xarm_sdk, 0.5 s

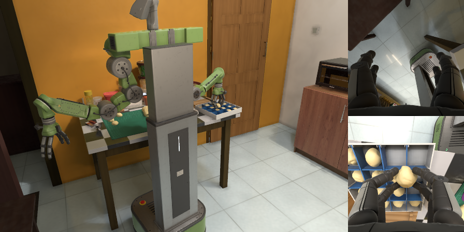R 140 -596 89, 1 1 -100, 2 100 1, 27, tips 19 -22 147, 18 21 146, -18 21 147, -18 -21 147. L 102 587 138, 0 0 -100, 69 -72 0, 126, tips 18 74 147, 18 -74 147, -18 -74 147, -18 74 147. Base. Camera -1162 665 754, 77 -50 -39, -56 -83 -4
right.set_servo_cartesian([139.7, -596.0, 88.7, 179.3, 0.4, 179.1])
right.set_gripper_position(184)
right.move_thumb(18.9, -22.3, 146.6)
right.move_index(18.4, 21.0, 146.5)
right.move_middle(-18.4, 20.9, 146.5)
right.move_ring(-18.4, -20.5, 146.8)
left.set_servo_cartesian([102.4, 587.4, 138.2, -179.9, 0.0, 43.8])
left.set_gripper_position(850)
left.move_thumb(18.4, 74.0, 146.6)
left.move_index(18.4, -74.1, 146.5)
left.move_middle(-18.4, -74.1, 146.5)
left.move_ring(-18.4, 74.1, 146.5)
base.move(0.0, 0.0, 0.0)

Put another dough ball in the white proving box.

right.set_servo_cartesian([101.4, -626.4, 75.0, 179.9, 0.2, 177.9])
right.set_gripper_position(168)
right.move_thumb(18.9, -21.4, 146.4)
right.move_index(18.4, 19.4, 145.8)
right.move_middle(-18.4, 19.6, 146.1)
right.move_ring(-18.4, -19.2, 146.5)
left.set_servo_cartesian([102.3, 587.1, 138.5, -179.8, -0.1, 43.8])
